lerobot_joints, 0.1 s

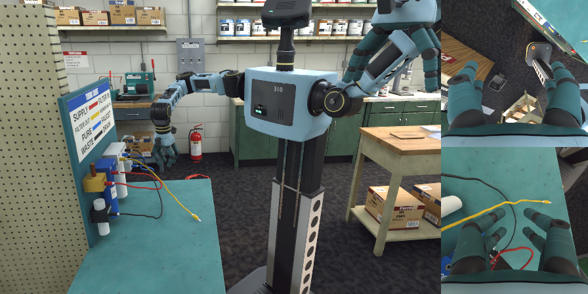R joints 75 83 -90 122 80 -81 -77, 367 -338 242, -4 -3 -100, -46 89 -1, 28, tips 19 -22 131, 19 22 131, -19 22 131, -19 -22 131. L joints 8 140 5 79 -42 109 -94, 349 450 659, 0 0 -100, 0 -100 0, 112, tips 19 66 131, 19 -66 131, -19 -66 131, -19 66 131. Torso joints 858. Base. Camera 896 636 724, -61 -71 -36, -76 65 0
{"right_j1.pos": 74.9, "right_j2.pos": 82.5, "right_j3.pos": -90.2, "right_j4.pos": 122.2, "right_j5.pos": 80.4, "right_j6.pos": -81.1, "right_j7.pos": -77.0, "right_grip.pos": 25, "right_thumb_x.pos": 18.6, "right_thumb_y.pos": -21.8, "right_thumb_z.pos": 131.2, "right_index_x.pos": 18.6, "right_index_y.pos": 22.1, "right_index_z.pos": 131.0, "right_middle_x.pos": -18.6, "right_middle_y.pos": 22.3, "right_middle_z.pos": 131.1, "right_ring_x.pos": -18.6, "right_ring_y.pos": -22.4, "right_ring_z.pos": 131.1, "left_j1.pos": 7.8, "left_j2.pos": 139.9, "left_j3.pos": 4.5, "left_j4.pos": 78.6, "left_j5.pos": -41.5, "left_j6.pos": 109.4, "left_j7.pos": -94.1, "left_grip.pos": 100, "left_thumb_x.pos": 18.6, "left_thumb_y.pos": 66.1, "left_thumb_z.pos": 131.0, "left_index_x.pos": 18.6, "left_index_y.pos": -66.1, "left_index_z.pos": 131.0, "left_middle_x.pos": -18.6, "left_middle_y.pos": -66.1, "left_middle_z.pos": 131.0, "left_ring_x.pos": -18.6, "left_ring_y.pos": 66.1, "left_ring_z.pos": 131.0, "t1.pos": 858.0, "forward.pos": 0.0, "left.pos": 0.0, "turn_left.pos": 0.0}

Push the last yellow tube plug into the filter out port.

{"right_j1.pos": 72.5, "right_j2.pos": 81.1, "right_j3.pos": -91.5, "right_j4.pos": 126.6, "right_j5.pos": 76.0, "right_j6.pos": -78.5, "right_j7.pos": -89.9, "right_grip.pos": 25, "right_thumb_x.pos": 18.7, "right_thumb_y.pos": -22.0, "right_thumb_z.pos": 131.5, "right_index_x.pos": 18.6, "right_index_y.pos": 22.5, "right_index_z.pos": 131.2, "right_middle_x.pos": -18.6, "right_middle_y.pos": 22.4, "right_middle_z.pos": 130.9, "right_ring_x.pos": -18.6, "right_ring_y.pos": -22.5, "right_ring_z.pos": 131.2, "left_j1.pos": 7.8, "left_j2.pos": 139.9, "left_j3.pos": 4.5, "left_j4.pos": 78.6, "left_j5.pos": -41.5, "left_j6.pos": 109.4, "left_j7.pos": -94.1, "left_grip.pos": 100, "left_thumb_x.pos": 18.6, "left_thumb_y.pos": 66.1, "left_thumb_z.pos": 131.1, "left_index_x.pos": 18.6, "left_index_y.pos": -66.1, "left_index_z.pos": 131.0, "left_middle_x.pos": -18.6, "left_middle_y.pos": -66.1, "left_middle_z.pos": 131.0, "left_ring_x.pos": -18.6, "left_ring_y.pos": 66.1, "left_ring_z.pos": 131.0, "t1.pos": 858.0, "forward.pos": 0.0, "left.pos": 0.0, "turn_left.pos": 0.0}
